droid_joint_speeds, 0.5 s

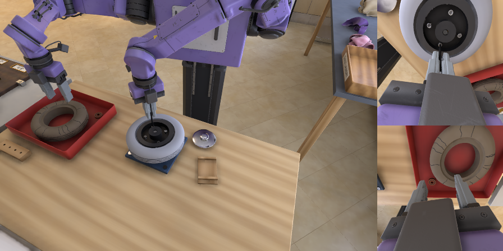R joints 126 86 59 112 -49 -114 62, 430 -420 171, 0 0 -100, 0 -100 0, 56. L joints 128 -10 55 88 -24 -69 131, 413 -106 145, 0 0 -100, 64 -77 0, 8. Torso joints 711. Base. Camera 888 120 637, -67 -13 -73, -21 98 2

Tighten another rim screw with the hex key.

[0.00, 0.01, 0.00, 0.00, -0.01, 0.01, 0.00, 0.40, -0.42, 0.25, 0.38, 0.04, -0.46, -0.41, -1.82, 1.00, 0.003, 0.000, 0.000, 0.000]
